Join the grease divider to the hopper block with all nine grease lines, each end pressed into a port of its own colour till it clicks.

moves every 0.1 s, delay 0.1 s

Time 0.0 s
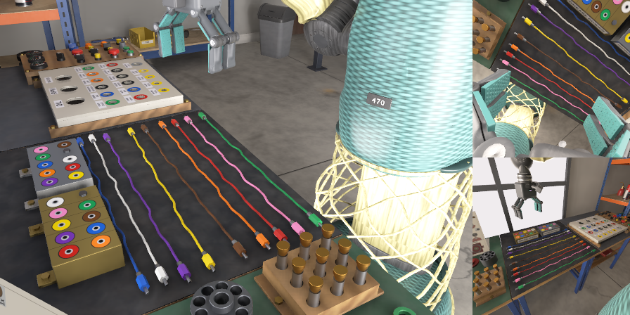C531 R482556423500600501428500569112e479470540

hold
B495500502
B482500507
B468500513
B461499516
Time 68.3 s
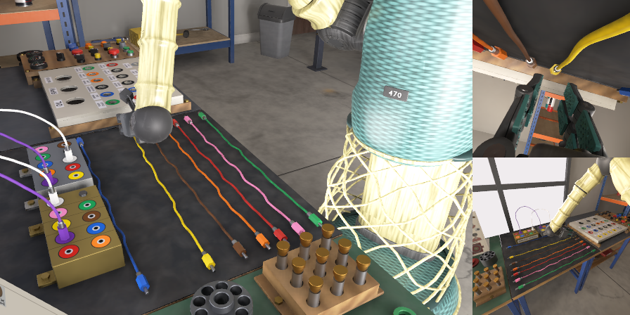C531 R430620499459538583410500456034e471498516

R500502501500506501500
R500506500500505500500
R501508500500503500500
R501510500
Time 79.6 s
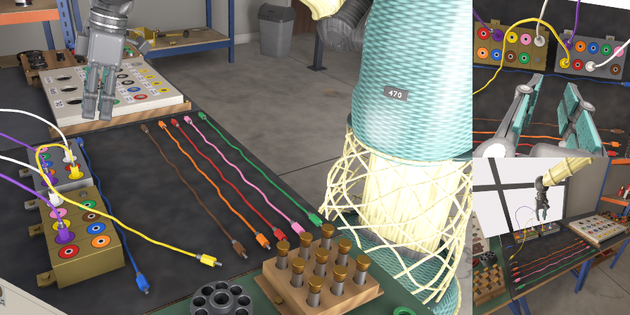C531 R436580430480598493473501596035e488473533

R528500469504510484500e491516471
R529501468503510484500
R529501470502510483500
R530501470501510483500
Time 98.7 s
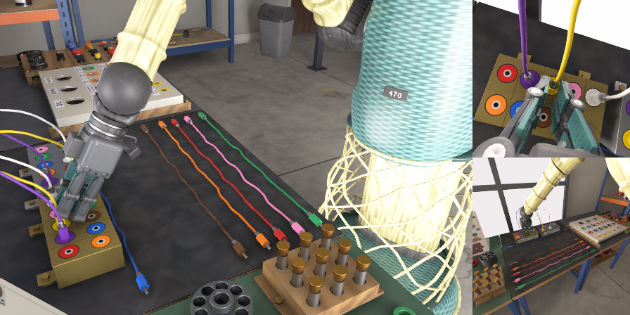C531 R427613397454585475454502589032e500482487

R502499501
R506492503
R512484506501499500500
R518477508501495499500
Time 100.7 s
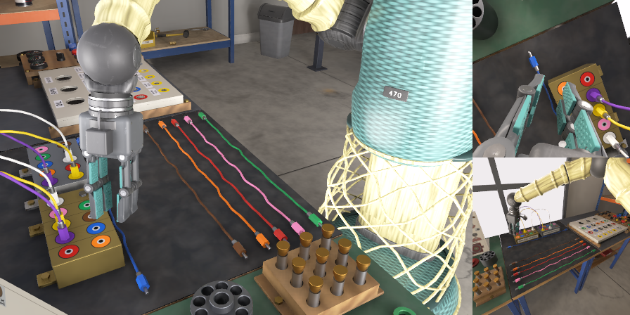C531 R452601381497598478401500514031e473503504

R514511485506482500500
R512513486506482500500
R510516487506483501500
R509519489506483501500e501519479
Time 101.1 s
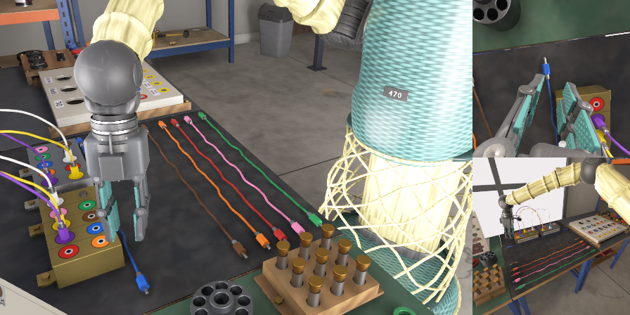C531 R458606375502599487401500488031e474510493

R508520491505483501500e500520481
R505520494505485502500e502516483
R504518495505486502500
R504516496504488502500
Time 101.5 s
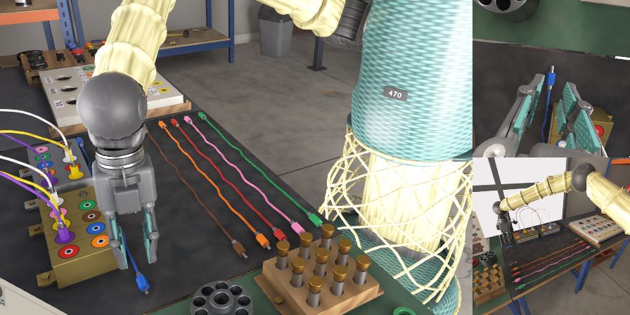C531 R460614372502600495406500467031e474516487

R502514498503491502500
R500511500501495501500
R500509500501497500500
hold
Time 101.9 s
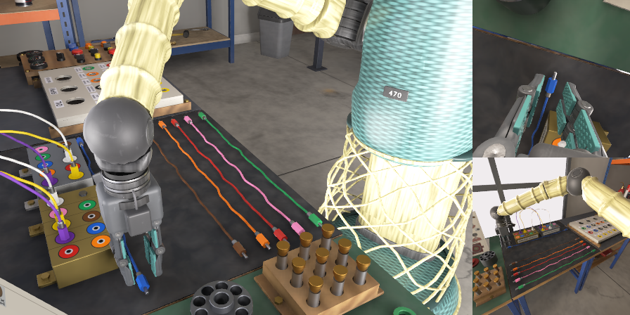C531 R461620371500600500411500454031e475520483

hold
hold
hold
R500505501
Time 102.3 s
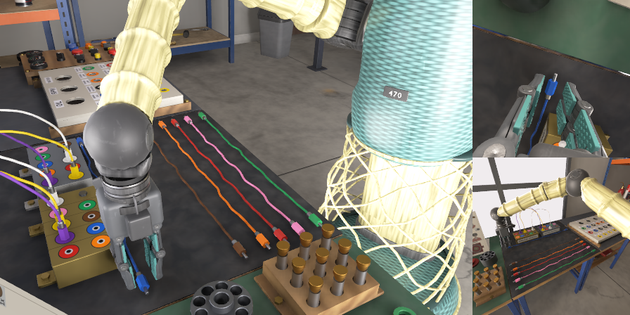C531 R461621371500600500412501453031e475521482

R500511501499500501500
R500513501
R500512500
R501510500500501500500
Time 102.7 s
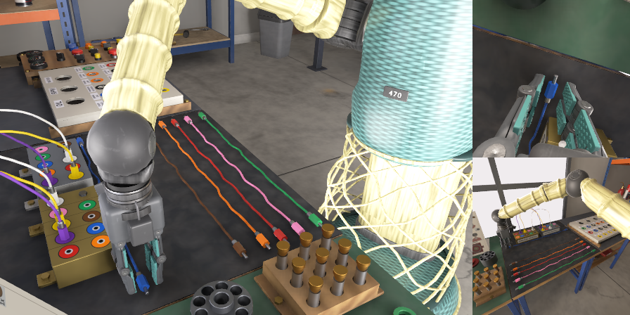C531 R461626371500600500412499453031e475522482

R501507500
hold
R500500500
hold
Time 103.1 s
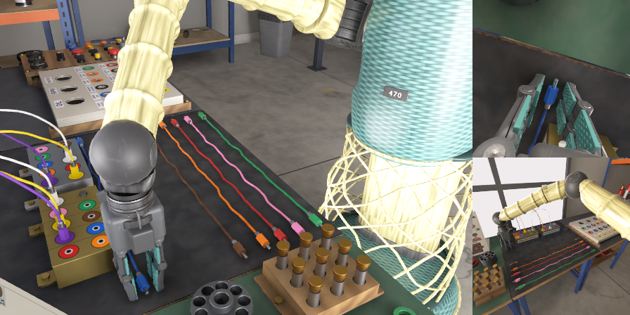C531 R461628371500600500411500454031e475523481

hold
R500500500500500500481
hold
hold
hold
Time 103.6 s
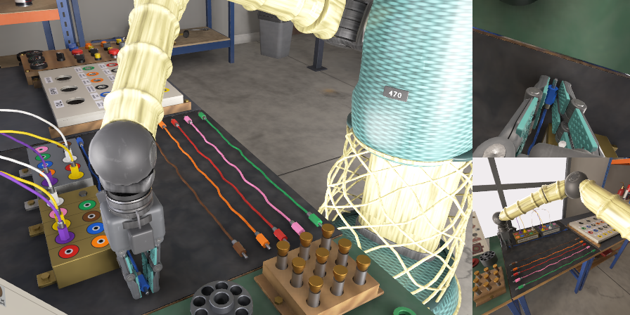C531 R461628371500600500411500454015e475523481

R503499502500499500500
R508498504500498500500e498497505
R516496509500497500500e498492509
R524496515500495500500e498487513
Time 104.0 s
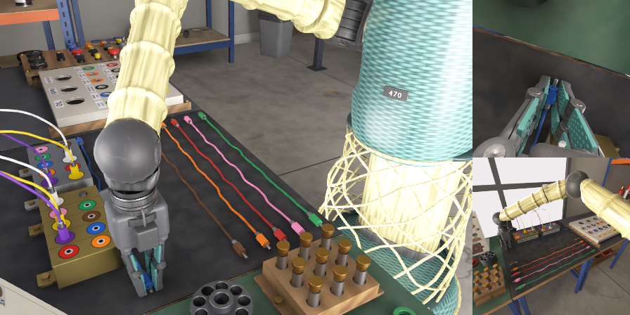C531 R464628373500600500413500451015e474521483

R528496520500493500500e498484515
R529498522500493500500e498485515
R527499523500494500500e498485516
R526500525501494499500e497487516
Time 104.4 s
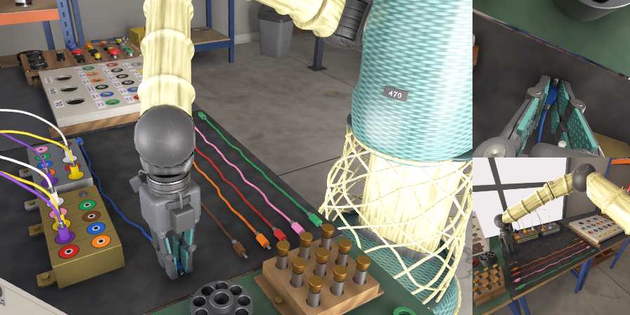C531 R476627382499600499418498443015e473514490

R522500523501494499500e497490515
R517503520501495500500e497493512
R512503515500496500500
R508502509
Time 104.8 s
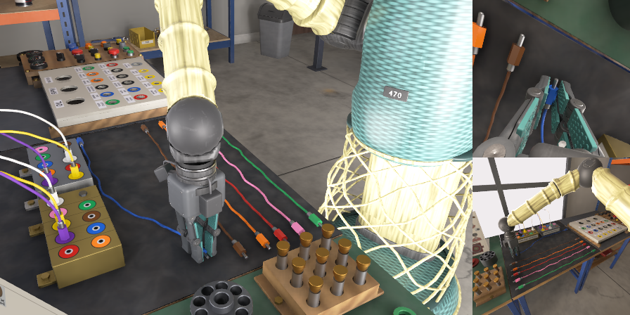C531 R484628391499600499423499437015e472510495

R505501505
hold
hold
hold
R500500500501499500516
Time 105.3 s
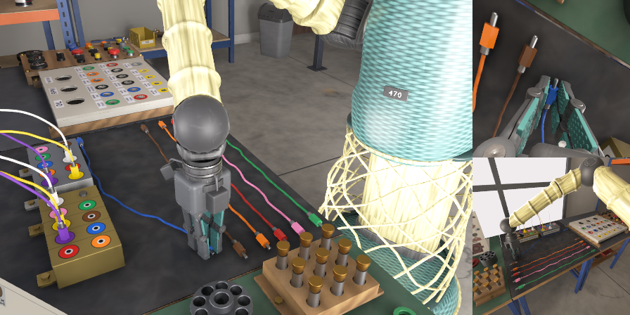C531 R485628392499600499423499436015e472510496

hold
R500500500500500500500
hold
R500495500
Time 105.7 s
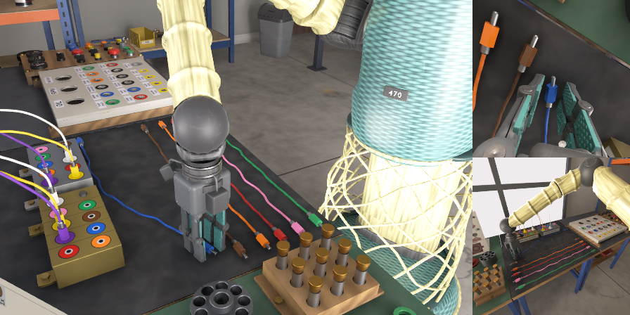C531 R485628392499600500423499436031e472510496

R500486500
R499474503
R497465508e500485518
R491467519e497485527
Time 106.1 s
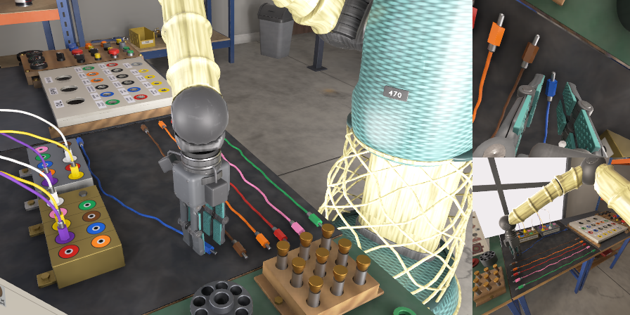C531 R484620393499600500423499436031e473505501

R482478533502501501500e494487535
R476489544503502502500e492490538
R475496548504502502500e492492537
R475498549506502503500e494492534
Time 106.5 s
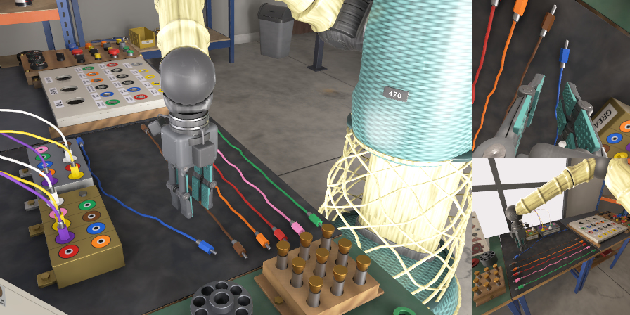C531 R476612408497600502422499437031e470500517

R474499548507502504500e497492530
R472498547508503505500e498492528
R469498546508503505500e499494526
R466498544508503505500e499495524
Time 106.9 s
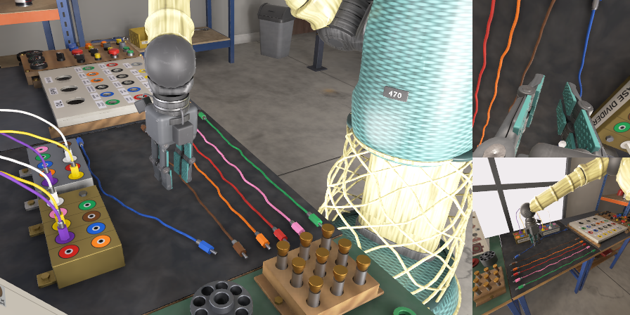C531 R465611429492599512420500440031e468497530

R464499541508503505500e499497521
R461498539508504505500e498498519
R459499537508504505500e498499516
R457499536507503505500e499500515
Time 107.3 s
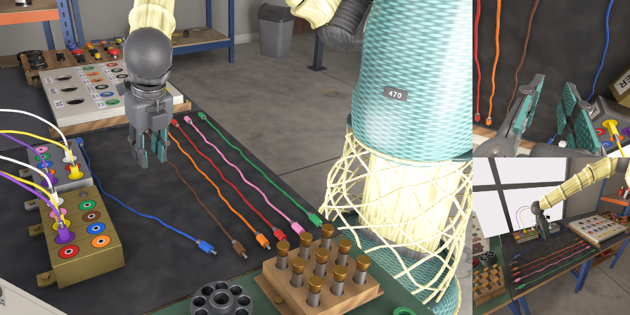C531 R449611446486597522417501444031e467497540

R457499536507503504500e499501514
R457498536508503505500e499501512
R457498536508503505500e498501510
R457498535507503505500e498502509
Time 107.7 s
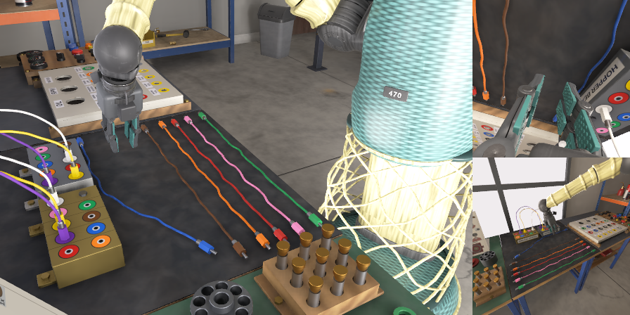C531 R431610462482593533414501448031e466498546

R458498535507502505500e498502509
R458499536506502505500e497505510
R458501536505502504500e496506512
R461505535504502503500e495508512
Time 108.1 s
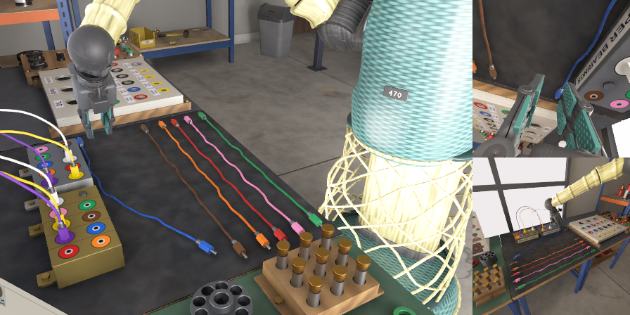C531 R412610477478589541412501452031e465500551

R466511532503501502500e494510511
R473515526e494512509
R479517520e494511506
R487516513501500501500e495509502
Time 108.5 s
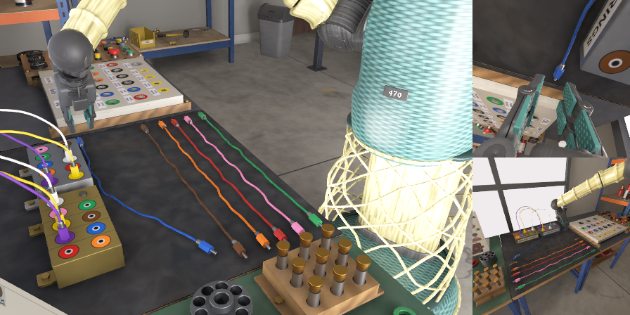C531 R399615490477587544412501453031e462505556

R493511507e497506500
R497507503
hold
hold
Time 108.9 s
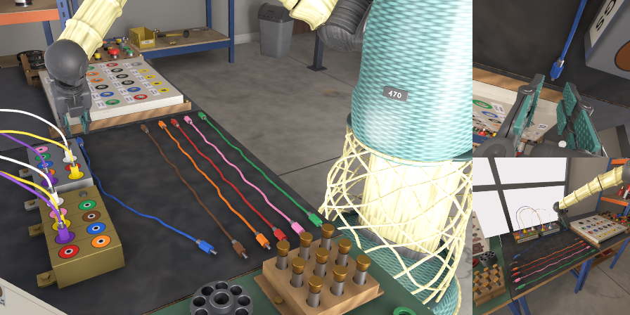C531 R396620493477586545412501453031e461506556

hold
hold
R501504499
R501509499
R501512499
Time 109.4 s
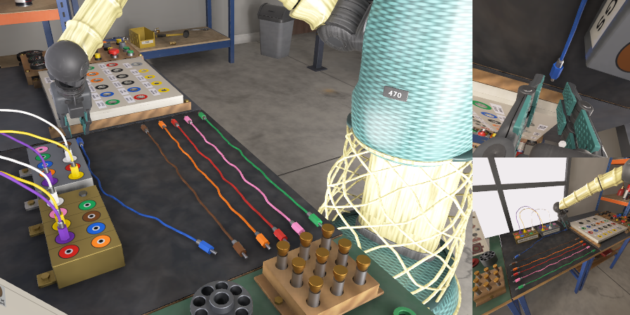C531 R396621493477586545412501453031e461507555

R501511500499500501500
R502508500
R502504500
R501502499
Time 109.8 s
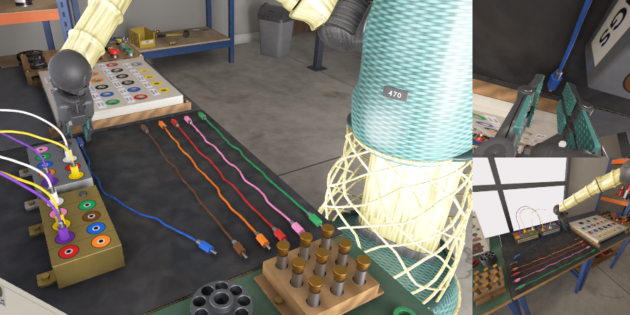C531 R396625493476587544412500453031e460508554

hold
R500499500
hold
R500499500500500500481
hold
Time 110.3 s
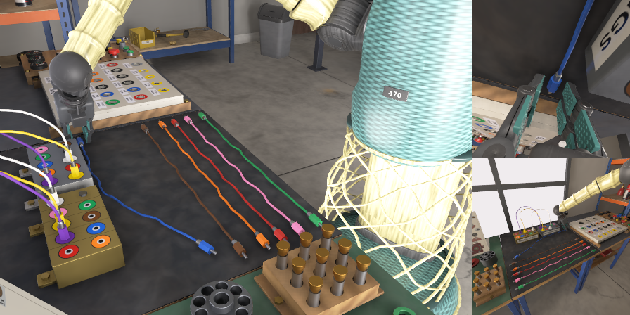C531 R396626493476587544412500453031e460508554

hold
R501499500
R502499500
R506497502e500500506
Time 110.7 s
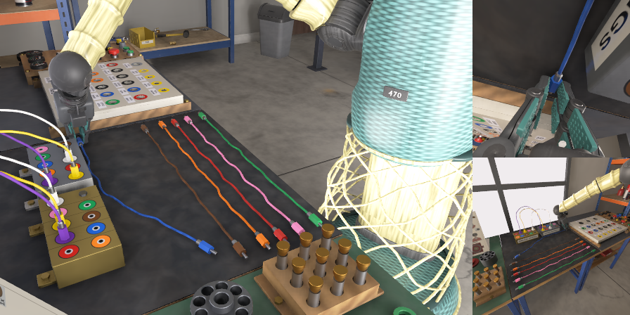C531 R396626493476587544412500453015e460508554

R512495505
R521496509
R529498511
R529500509e505494514
